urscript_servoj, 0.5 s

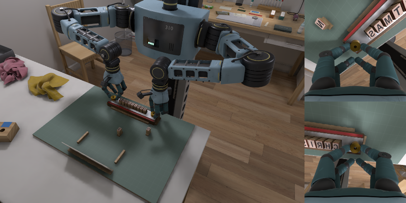R joints 94 46 -101 130 86 -82 166, 342 -119 54, 0 0 -100, 13 -99 0, 20, tips 19 -18 131, 19 18 131, -19 9 129, -19 -10 129. L joints 98 43 -106 128 -91 78 -51, 350 109 53, 0 0 -100, -70 -71 0, 20, tips 19 18 131, 19 -18 131, -19 -9 127, -19 7 127. Torso joints 624. Base. Camera 915 352 659, -67 -32 -66, -46 89 4
servoj([1.6373, 0.8037, -1.7701, 2.2702, 1.5052, -1.4289, 2.9049]) # right
rq_move(209) # right
set_thumb([0.019, -0.018, 0.131]) # right
set_index([0.019, 0.018, 0.131]) # right
set_middle([-0.019, 0.009, 0.129]) # right
set_ring([-0.019, -0.010, 0.129]) # right
servoj([1.7136, 0.7479, -1.8429, 2.2260, -1.5942, 1.3666, -0.8866]) # left
rq_move(210) # left
set_thumb([0.019, 0.018, 0.131]) # left
set_index([0.019, -0.018, 0.131]) # left
set_middle([-0.019, -0.009, 0.127]) # left
set_ring([-0.019, 0.007, 0.127]) # left
set_torso([0.624])
set_base([0.000, 0.000, 0.0000])

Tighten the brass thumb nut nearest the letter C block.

servoj([1.6478, 0.8569, -1.7727, 2.2495, 1.5148, -1.4281, 1.7144]) # right
rq_move(184) # right
set_thumb([0.019, -0.024, 0.131]) # right
set_index([0.019, 0.023, 0.131]) # right
set_middle([-0.019, 0.022, 0.131]) # right
set_ring([-0.019, -0.022, 0.131]) # right
servoj([1.7176, 0.7311, -1.8469, 2.1418, -1.5736, 1.3651, -2.3235]) # left
rq_move(245) # left
set_thumb([0.019, 0.008, 0.128]) # left
set_index([0.019, -0.004, 0.125]) # left
set_middle([-0.019, -0.006, 0.126]) # left
set_ring([-0.019, 0.004, 0.126]) # left
set_base([0.000, 0.000, -0.0001])
